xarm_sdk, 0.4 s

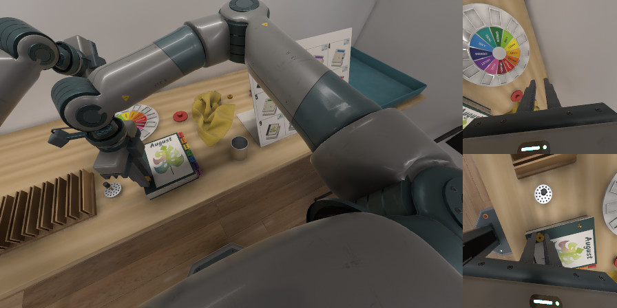R 444 79 54, 0 0 -100, 92 -38 0, 20. L 762 36 161, 52 -45 -73, 75 -16 64, 22. Base. Head -27 54. Camera 121 -31 505, 52 -26 -81, -45 -89 0
right.set_servo_cartesian([443.7, 78.7, 54.1, -179.8, 0.0, 67.5])
right.set_gripper_position(130)
left.set_servo_cartesian([762.3, 35.6, 161.2, 138.6, 14.8, 65.1])
left.set_gripper_position(146)
base.move(0.0, 0.0, 0.0)
head.move(-26.7, 54.0)

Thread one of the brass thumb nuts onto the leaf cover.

right.set_servo_cartesian([444.2, 78.5, 52.7, -180.1, 0.0, 25.9])
right.set_gripper_position(0)
left.set_servo_cartesian([762.5, 35.3, 161.0, 138.7, 14.8, 65.1])
base.move(-0.2, -0.1, 0.0)
